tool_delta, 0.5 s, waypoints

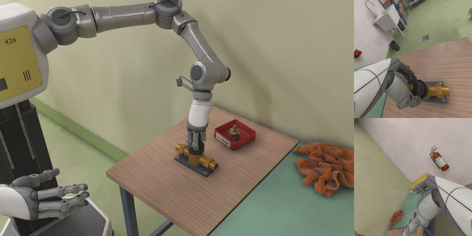R -257 535 577, 71 18 68, 70 -11 -71, 104, tips 9 -10 133, 25 112 135, 7 113 135, -11 113 131. L 40 751 1002, 4 98 21, 22 -21 95, 43, tips 14 -20 134, 26 -79 135, 7 -80 135, -11 -43 71. Base. Camera 1665, -2 55 83, 100 3 0

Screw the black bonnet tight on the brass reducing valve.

R500500500500500500500 L501500501500494528480t504462487i498519495m499517494r500500497 B500500500
